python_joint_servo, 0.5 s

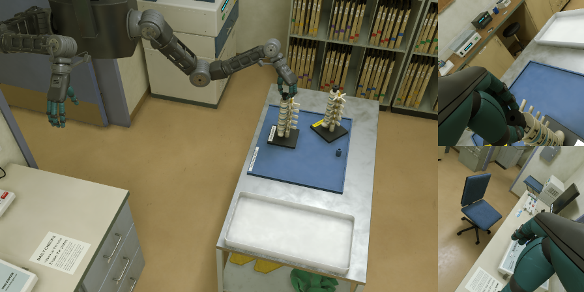R joints 110 7 -86 76 70 -90 76, 591 72 590, 3 3 -100, 99 -11 3, 96, tips 15 -12 123, 21 106 124, 4 106 125, -13 107 122. L joints -5 31 94 88 25 -89 -33, 76 837 288, 0 0 -100, -60 -80 0, 22, tips 16 -27 124, 24 -64 126, 6 -64 125, -10 -43 55. Torso joints 577. Base. Camera 1667 710 1604, -68 -8 -72, -9 100 -2
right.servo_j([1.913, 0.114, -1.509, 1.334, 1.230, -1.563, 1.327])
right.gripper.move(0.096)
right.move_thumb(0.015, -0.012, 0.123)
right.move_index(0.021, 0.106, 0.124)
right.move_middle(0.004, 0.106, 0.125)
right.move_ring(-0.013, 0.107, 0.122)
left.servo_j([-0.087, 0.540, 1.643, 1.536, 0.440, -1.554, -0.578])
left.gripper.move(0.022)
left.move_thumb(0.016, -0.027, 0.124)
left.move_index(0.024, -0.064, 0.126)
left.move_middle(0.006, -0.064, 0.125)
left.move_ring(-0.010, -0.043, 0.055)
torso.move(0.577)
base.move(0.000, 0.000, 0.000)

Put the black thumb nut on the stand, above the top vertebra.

left.servo_j([-0.326, 0.888, 1.657, 0.909, 0.933, -1.843, -1.543])
left.gripper.move(0.007)
left.move_thumb(0.016, -0.041, 0.120)
left.move_index(0.022, -0.056, 0.123)
left.move_middle(0.006, -0.057, 0.122)
left.move_ring(-0.010, -0.043, 0.056)
